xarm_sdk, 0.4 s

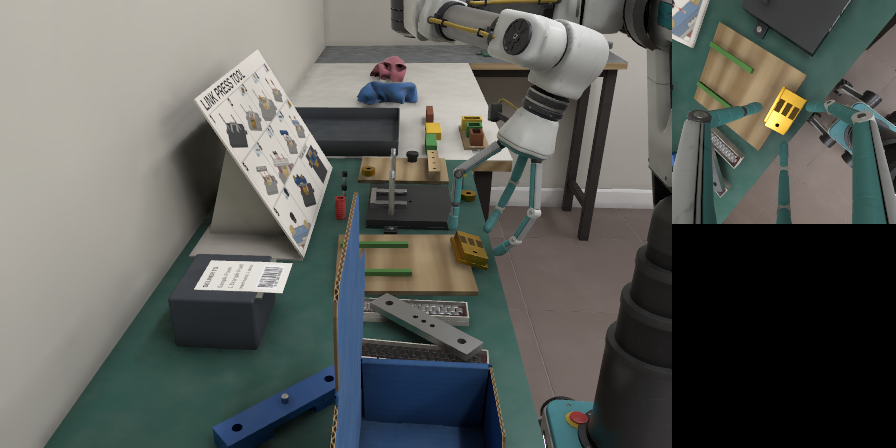R 320 45 50, 34 3 -94, -93 -11 -34, 76, tips 0 -44 199, 39 22 200, -39 22 200. Base. Camera 409 926 480, 14 -89 -43, -99 -15 -2
arm.set_servo_cartesian([320.2, 44.9, 50.1, -159.8, -0.4, -83.4])
arm.set_gripper_position(371)
arm.move_thumb(0.0, -44.3, 199.4)
arm.move_index(38.8, 22.1, 199.8)
arm.move_middle(-38.8, 22.2, 199.8)
base.move(0.0, 0.0, 0.0)

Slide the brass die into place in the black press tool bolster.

arm.set_servo_cartesian([321.6, 44.7, 24.3, -160.6, -0.2, -82.9])
arm.set_gripper_position(369)
arm.move_thumb(0.0, -44.1, 199.3)
arm.move_index(38.8, 22.0, 199.8)
arm.move_middle(-38.8, 22.0, 199.8)
base.move(0.0, 0.1, 0.0)
